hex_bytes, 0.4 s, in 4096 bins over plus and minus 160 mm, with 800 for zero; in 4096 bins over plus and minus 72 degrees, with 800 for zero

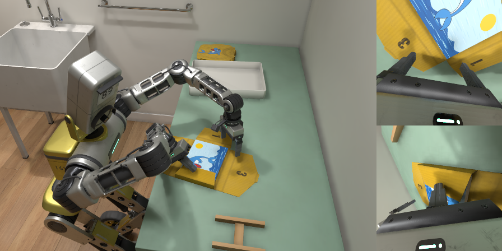R 11 942 811, 67 69 -26, -69 71 11, 0. L 167 912 914, 3 100 -3, -39 4 92, 110. Base. Camera 1777, -1 66 75, 100 1 0

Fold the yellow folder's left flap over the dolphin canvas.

800800800800800800FFF568A4B8247D97D5719000800800800
